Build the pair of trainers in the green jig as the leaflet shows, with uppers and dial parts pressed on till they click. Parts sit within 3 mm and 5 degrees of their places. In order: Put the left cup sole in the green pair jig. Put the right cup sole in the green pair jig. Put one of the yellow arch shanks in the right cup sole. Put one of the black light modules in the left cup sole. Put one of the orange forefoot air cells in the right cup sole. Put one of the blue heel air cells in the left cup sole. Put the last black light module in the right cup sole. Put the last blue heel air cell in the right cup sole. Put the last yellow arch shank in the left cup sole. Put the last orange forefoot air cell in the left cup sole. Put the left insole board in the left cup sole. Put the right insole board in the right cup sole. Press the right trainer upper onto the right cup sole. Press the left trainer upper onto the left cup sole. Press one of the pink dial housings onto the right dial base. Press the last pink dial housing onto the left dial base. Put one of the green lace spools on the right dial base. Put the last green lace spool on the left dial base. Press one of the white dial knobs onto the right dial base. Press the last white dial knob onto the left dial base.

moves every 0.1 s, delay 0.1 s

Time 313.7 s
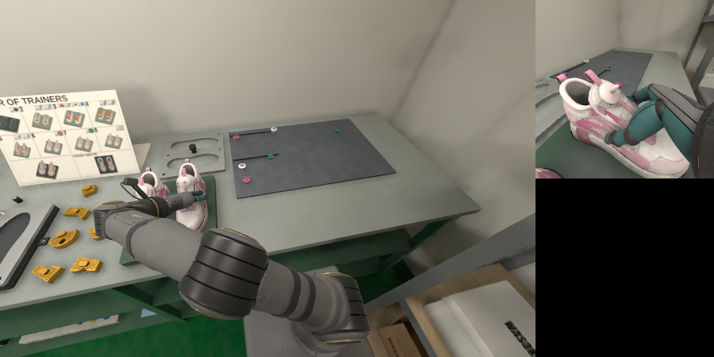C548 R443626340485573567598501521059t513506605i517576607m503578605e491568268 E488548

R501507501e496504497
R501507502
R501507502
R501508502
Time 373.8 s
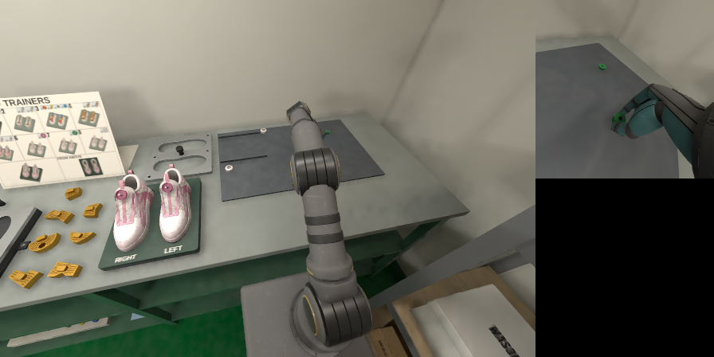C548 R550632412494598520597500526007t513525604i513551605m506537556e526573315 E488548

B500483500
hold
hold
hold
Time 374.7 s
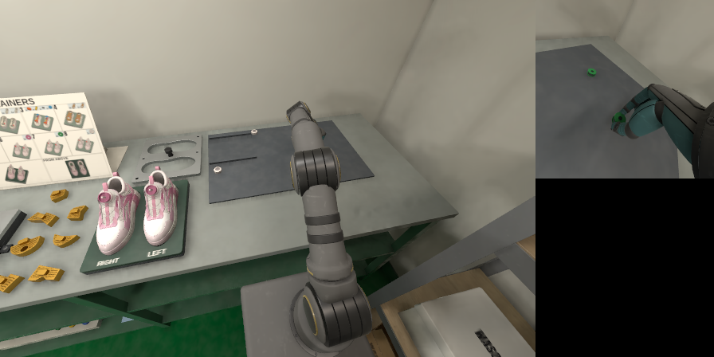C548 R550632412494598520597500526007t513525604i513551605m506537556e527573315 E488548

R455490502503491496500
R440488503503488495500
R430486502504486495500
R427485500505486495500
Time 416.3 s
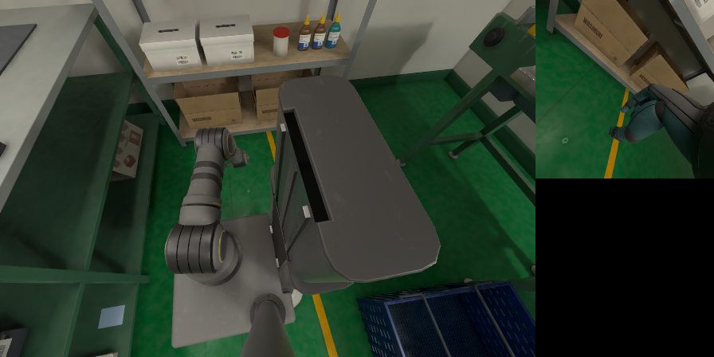C562 R470727391500600500502500600019t512517604i513562605m505536563e467610330 E400562

R500521499e500521500
R500519500e500519500
R500519500e500520500
R499519500e500519500
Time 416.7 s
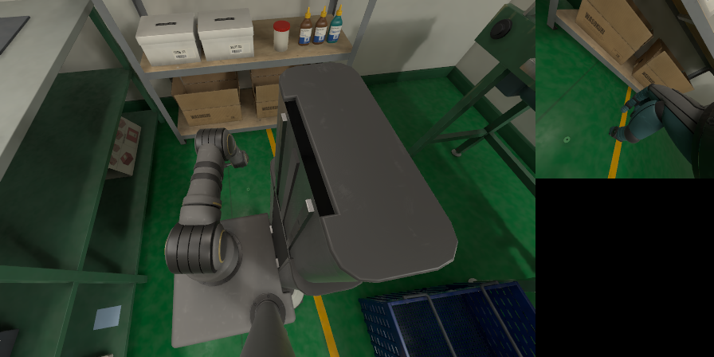C562 R470727391500600500502500600019t512517604i513562605m505536563e467609330 E400562

R499519500e500519500
R499520500e500520500
R500519500e499519500
R500519499e500519500
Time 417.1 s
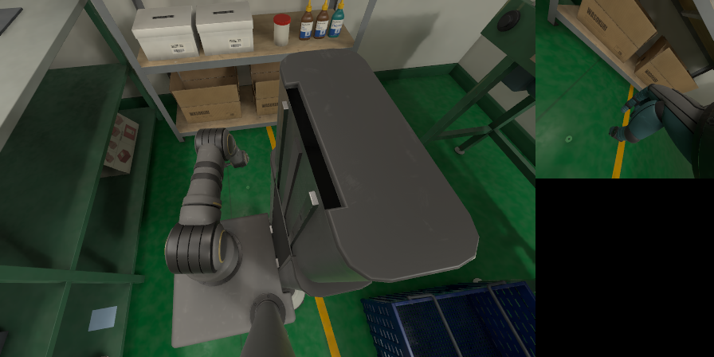C562 R470727391500600500502500600019t512517604i513562605m505536563e467609330 E400562

R500518499e500518500
R500519500e500519500
R500519500e500519500
R499518500e500519500
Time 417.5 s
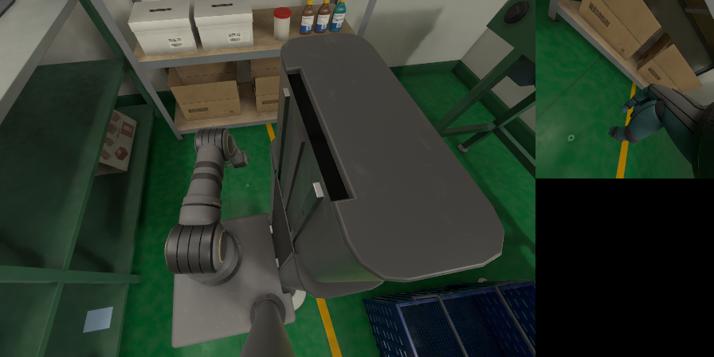C562 R470727391500600500502500600019t512517604i513562605m505536563e467609330 E400562

R499516500e500516500
R499517500e500517500
R500518500e500518500
R500518500e500518500
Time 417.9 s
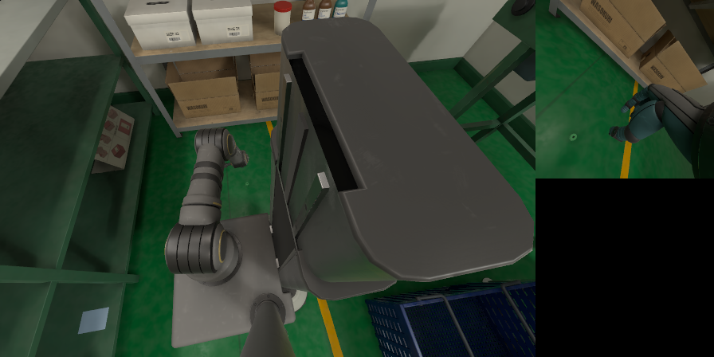C562 R470727391500600500502500600019t512517604i513562605m505536563e467609330 E400562

R500518500e500518500
R500518500e500518500
R500518499e500518500
R500518500e500518500
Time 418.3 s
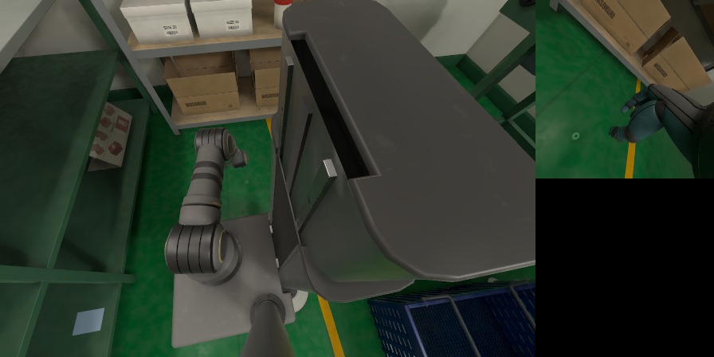C562 R470727391500600500502500600019t512517604i513562605m505536563e467609330 E400562

R500519500e500520500
R500519500e499519500
R500518500e500519500
R499517500e500517500
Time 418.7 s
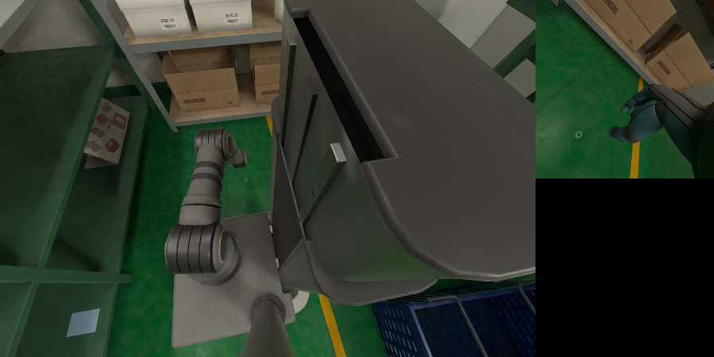C562 R470727391500600500502500600019t512517604i513562605m505536563e467609330 E400562

R499517500e500517500
R499518500e500518500
R500519500e500519500
R500520500e500520500
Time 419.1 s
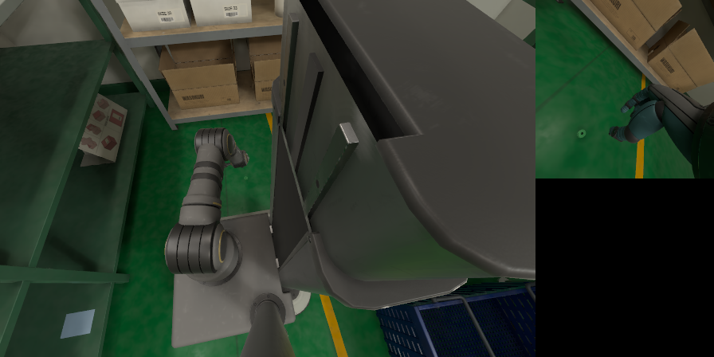C562 R470727391500600500502500600019t512517604i513562605m505536563e467610330 E400562

R500519499e500519500
R500518499e500518500
R500518500e500518500
R500519500e500519500
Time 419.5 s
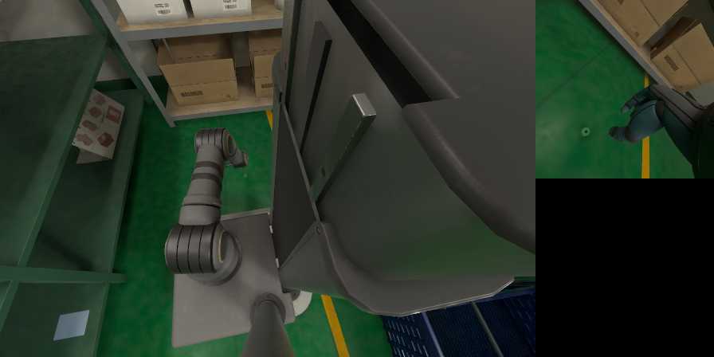C562 R470727391500600500502500600019t512517604i513562605m505536563e467609330 E400562

R500519500e500520500
R500518500e500518500
R500517500e500517500
R500517500e500517500
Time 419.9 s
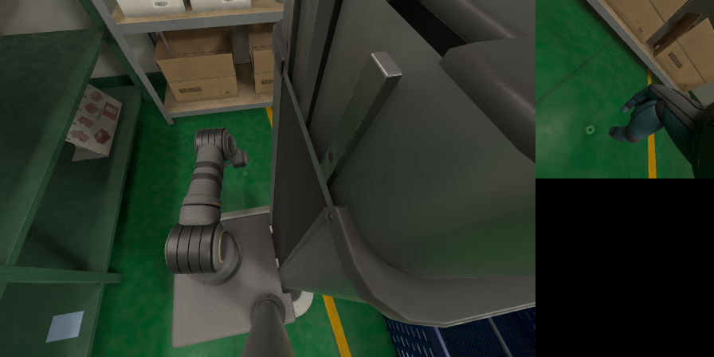C562 R470727391500600500502500600019t512517604i513562605m505536563e467609330 E400562

R499517500e500517500
R499518500e500518500
R500518500e500518500
R500516500e500516500
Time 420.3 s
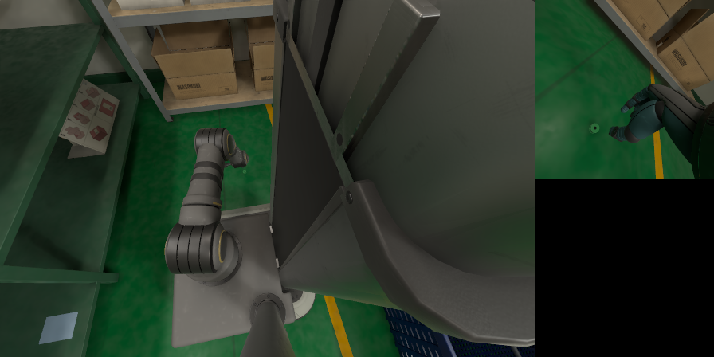C562 R470727391500600500502500600019t512517604i513562605m505536563e467609330 E400562

R500512500e500512500
R500508500e499508500
R500505500e500506499
Re501503500
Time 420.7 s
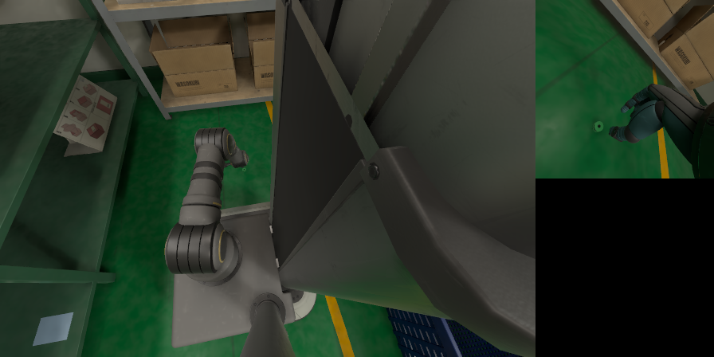C562 R470727391500600500502500600019t512517604i513562605m505536563e467610330 E400562

hold
hold
hold
hold
R500507500
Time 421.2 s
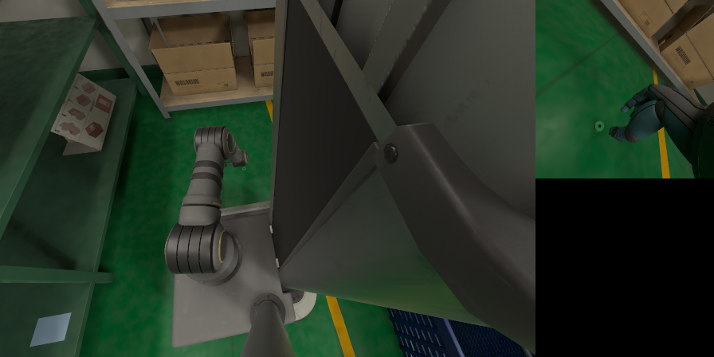C562 R470725391500600500502500600019t512517604i513562605m505536563e467608330 E400562

R500515501
R500521501
R501522501
R501522501
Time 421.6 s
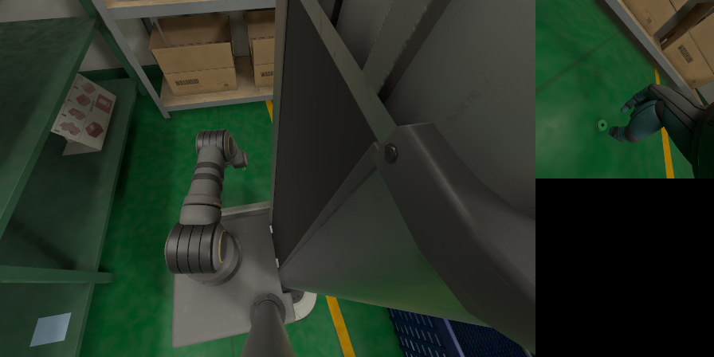C562 R470730391500600500502500600019t512517604i513562605m505536563e468613330 E400562

R501520501500500499500
R500514500
hold
hold
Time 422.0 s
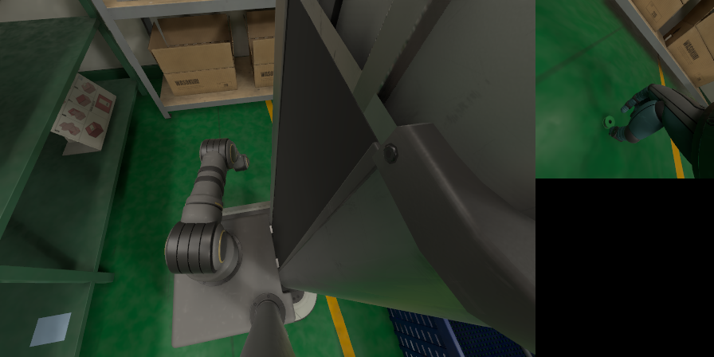C562 R470737391500600500502500600019t512517604i513562605m505536563e468621329 E400562

hold
R500505501
R500510502500500501500
R499513501
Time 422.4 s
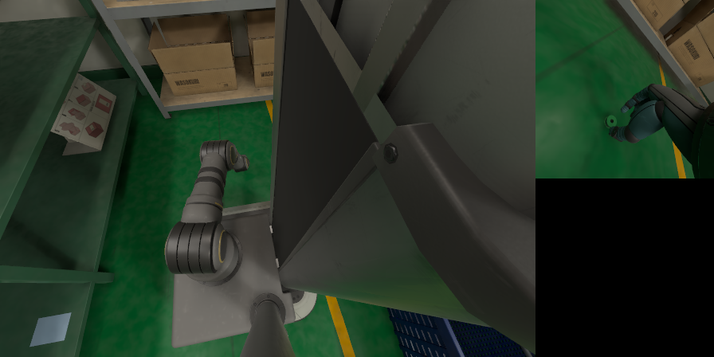C562 R470739392500600500502500600019t512517604i513562605m505536563e468623329 E400562

R500511501
R500511500
R500510500
hold
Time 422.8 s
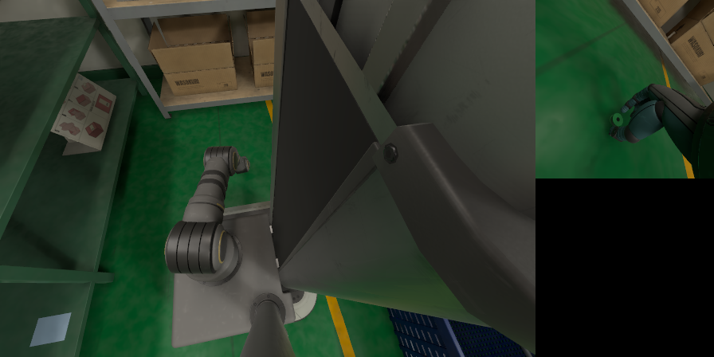C562 R470743392500600500502500600019t512517604i513562605m505536563e469627328 E400562

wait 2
Rt500503500i500498500
Rt500505500i500496500
hold
Ri500495500
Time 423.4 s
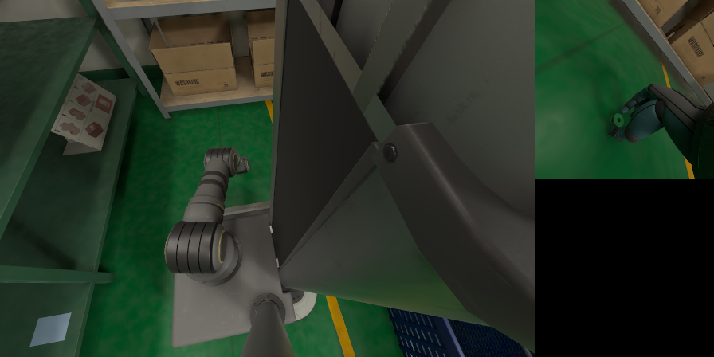C562 R470743393499600500502500600018t512518605i512560605m505536563e469628328 E400562

Rt500505500i500495500
Rt500505500i500494500
Rt500504500i500493500
Rt500504500i501493500
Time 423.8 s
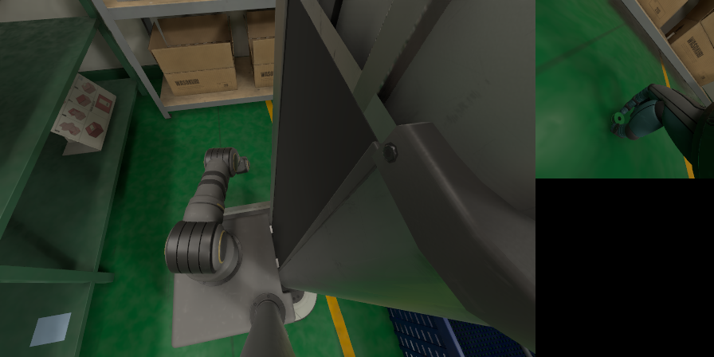C562 R470743393499600501502499600011t512524604i512558606m505536563e469628328 E400562

Rt500504500i501491499
Rt500504500i501490499
Rt500504500i501489499
Rt500501499i501493498
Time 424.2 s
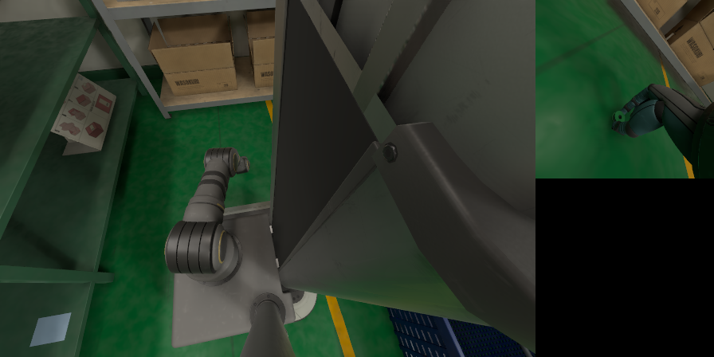C562 R470743393499600501502499600007t512527605i512556607m505536563e468628328 E400562

Rt501505499i502489497m500500499
Rt501507498i502487496m500500497
hold
Rm500500497
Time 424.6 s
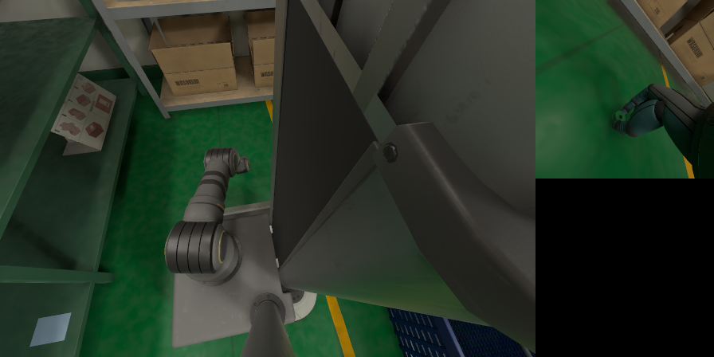C562 R470743393499600501502499600005t513528604i512554606m505536561e469628327 E400562

Rm500500497
hold
Rm500500497
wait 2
R500501496m500500498
R500499497t500505499i501491498
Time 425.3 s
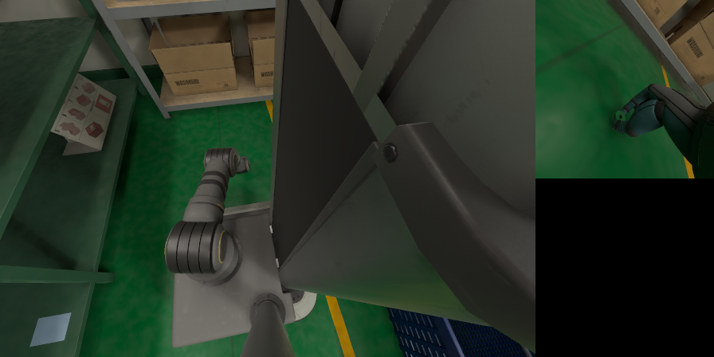C562 R470743393499600501502499600005t513528604i512554606m505537556e469628327 E400562

Rt500502500i500497500m500501500
R500499499t500500499i500502500m500500501
Rt500500499
Rt500499500i499503500
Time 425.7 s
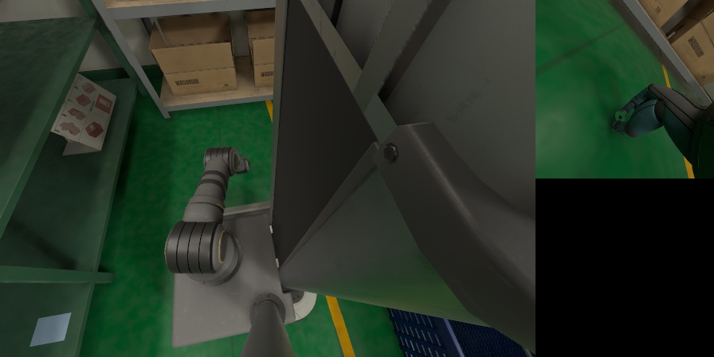C562 R470743392499600500502500600007t513527604i513555606m505537556e468628328 E400562

R500499500t500498500i499503500
Rt500494500i500506499m500500501
Rt500492500i500506499m500500502
hold
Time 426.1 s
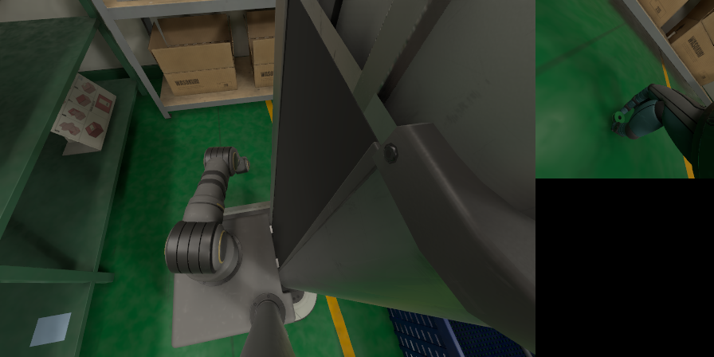C562 R470743392500600500502500600012t513523604i512559606m505537556e469627328 E400562

Ri500501500m500500502
Rm500500505
hold
Rm500500502
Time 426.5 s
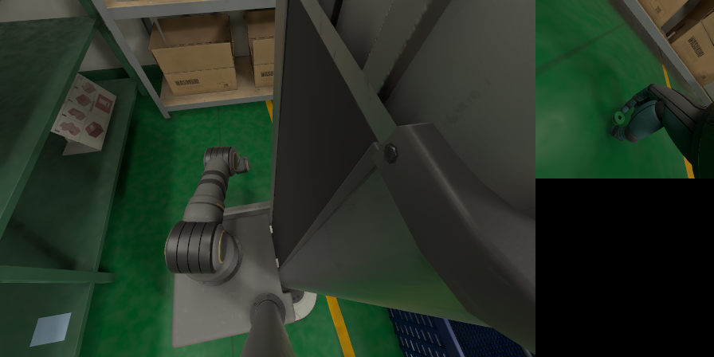C562 R470743392500600500502500600018t512518604i512562606m505536561e469627328 E400562

Rm500500501
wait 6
R500500501
R500501501t500503500i500496500
R500501501501500499500t500505500i500494500
Ri500493500
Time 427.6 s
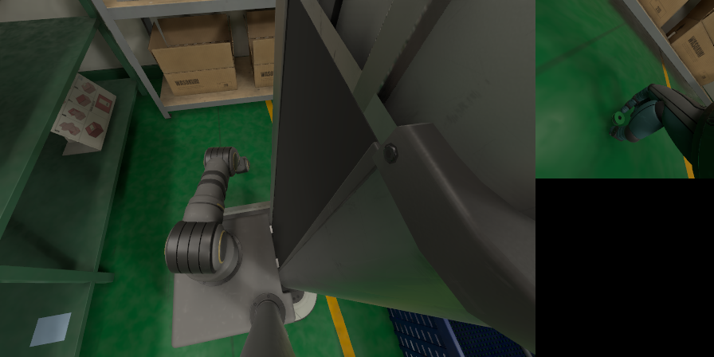C562 R470743392500600500502500600018t512518604i512561606m505536562e469628328 E400562

Rt500504500i500493500
Rt500504500i501493500
Rt500504500i501492499
Rt500504500i501491499
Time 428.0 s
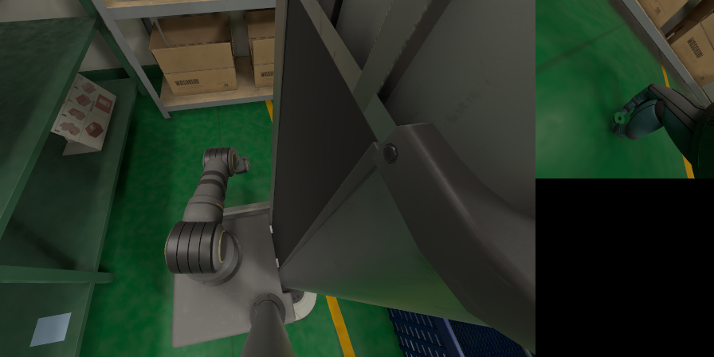C562 R470743393500600501502499600009t513524604i512555606m505536562e468628328 E400562

Rt500502499i501495498
Rt501507498i502492497m500500498
Ri501492497m500500497
Rt501508498
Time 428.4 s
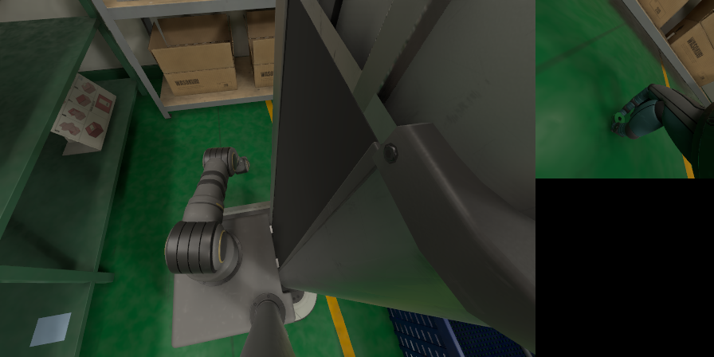C562 R470743392500600501502499600007t513524604i514550605m505536561e468628327 E400562

Rt501507498m500500497
hold
Rm500500497
hold
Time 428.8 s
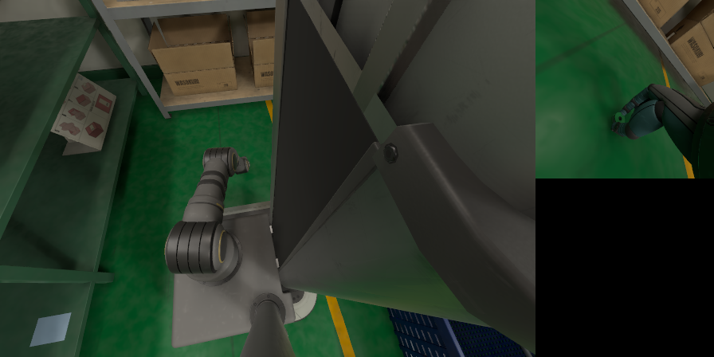C562 R470743392500600501502499600006t513525604i513550605m506537557e468628327 E400562

hold
R499499500m500500498
R499496500
R500493500e501493501
R500489500e502489500
R500485500e501486500
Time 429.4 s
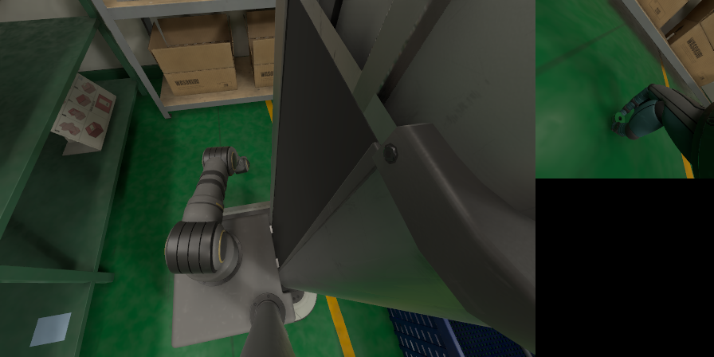C562 R470742392500600501502499600006t513525604i513550605m506537555e468627328 E400562

R500481500e500482499
R500478500e500478500
R500474500e500474501
R500471500e500470502
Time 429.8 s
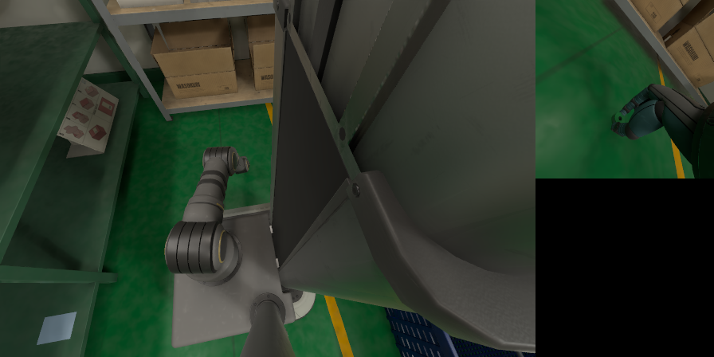C562 R470742392500600501502499600006t513525604i513550605m506537555e468626328 E400562

R500472500e500472501
R500474500e500475500
R500475500e500475500
R500476500e500477500
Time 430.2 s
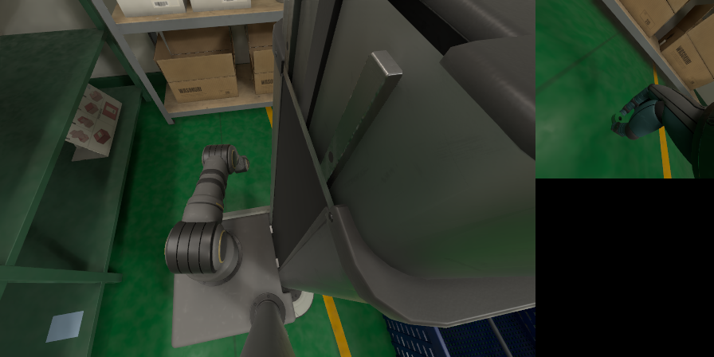C562 R470741392500600501502499600006t513525604i513550605m506537555e468626328 E400562

R500477499e500477500
R500476500e500476500
R500478500e500479500
R500478500e500479500
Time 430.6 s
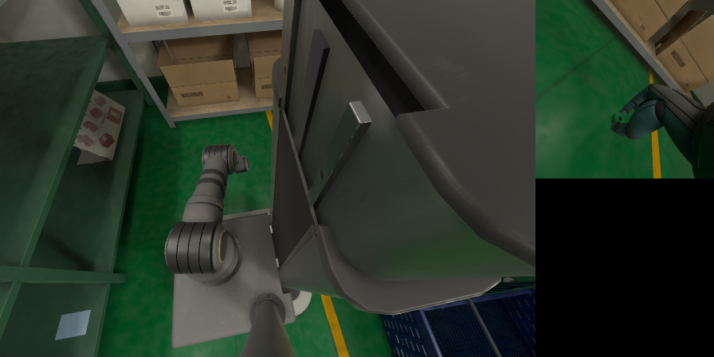C562 R470741392500600501502499600006t513525604i513550605m506537555e468624328 E400562

R500478500e500479499
R500474500e500475500
R500474500e500474500
R500474500e500475500
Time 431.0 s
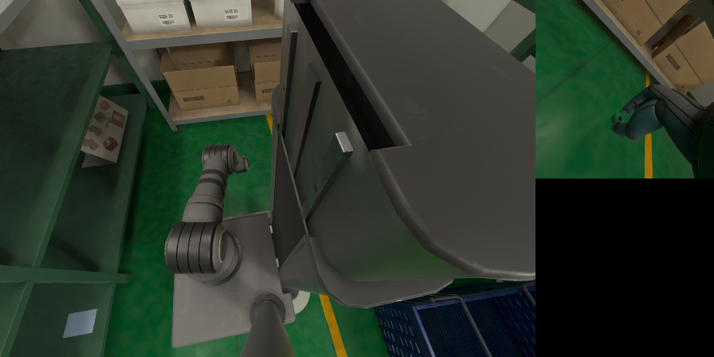C562 R470741392500600501502499600006t513525604i513550605m506537555e468626328 E400562

R500476500e500477500
R500476500e500476500
R500478499e500478500
R500477500e500478500
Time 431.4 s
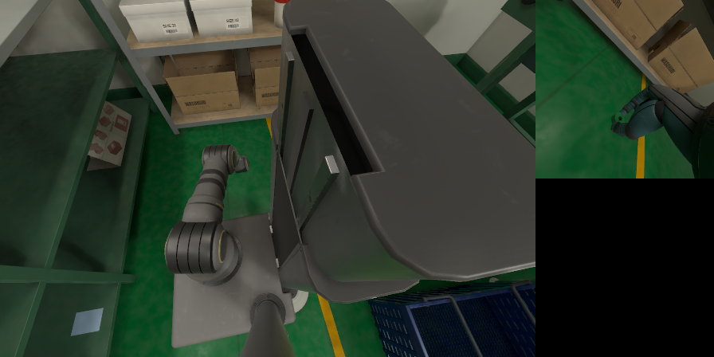C562 R470741392500600501502499600006t513525604i513550605m506537555e468626328 E400562

R499476500e500477500
R499476500e500477500
R500476499i501494499m500501499e500477500
R500474500e500475500
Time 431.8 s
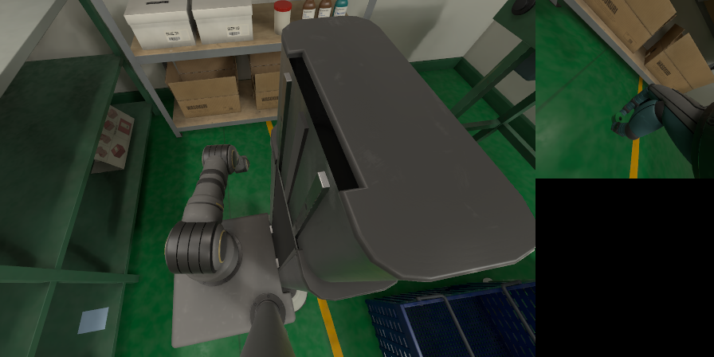C562 R470741392500600501502499600006t513525604i513550605m506537555e468624328 E400562

R500474500e500475500
R500475500e500476500
R500475500e500475500
R500475500e500475500
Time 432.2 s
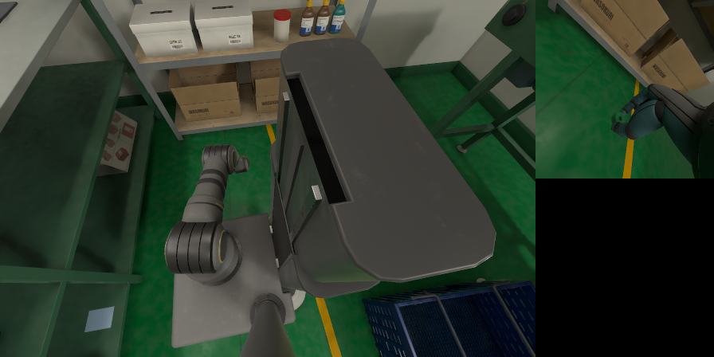C562 R470741392500600501502499600007t513525604i513551606m506538554e468626328 E400562

R499476500e500476500
R499477500e500477500
R499479500e500480500
R500479500e500480500
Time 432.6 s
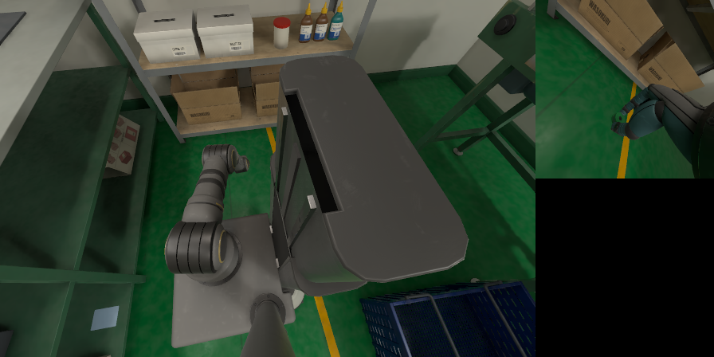C562 R470741392500600501502499600007t513525604i513551606m506538554e468625328 E400562

R500479500t502507498e500480499
R500476499e500477500
R500474499e500474500
R500475499e500475500
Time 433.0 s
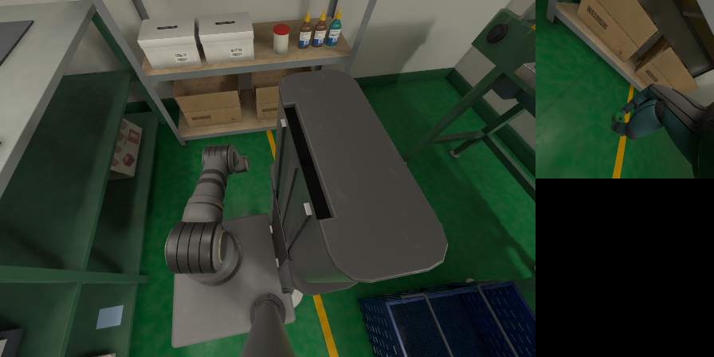C562 R470741392500600501502499600006t514525604i513551606m506538554e468625328 E400562

R500475500e500476500
R499475500e500476500
R499475500e500475500
R499476500t500507499e500476500
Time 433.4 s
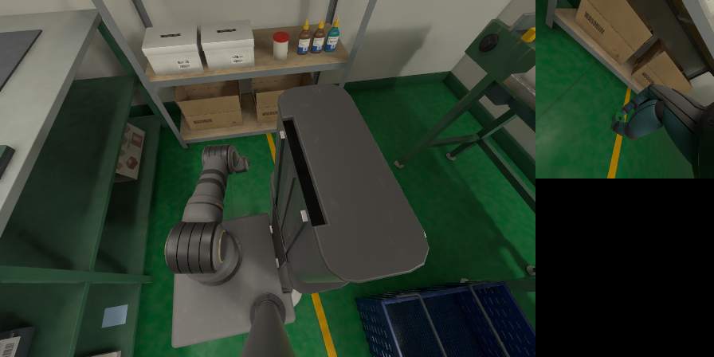C562 R470741392500600501502499600006t514525604i513551606m506538554e468626328 E400562

R500477500e500477500
R500478500e500479500
R500480500e500481499
R500483500e501484498
